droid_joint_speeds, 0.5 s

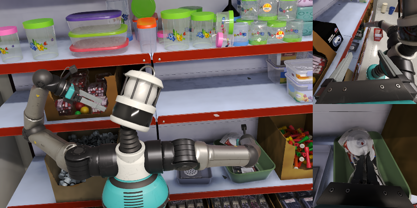R joints 37 67 -51 60 -97 20 -3, 528 -552 798, 76 -14 -64, -20 -98 -2, 7. L joints 91 50 -7 121 -46 101 28, 195 114 1270, 18 -78 -59, -96 -28 8, 80. Torso joints 191. Camera -871 -99 1768, 90 0 -43, -3 -100 -7

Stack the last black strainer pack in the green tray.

[-0.08, -0.28, 0.08, -0.38, 0.33, -0.17, -0.54, 0.41, 0.00, 0.00, 0.00, 0.00, 0.00, 0.00, 0.00, 0.00, 0.000]
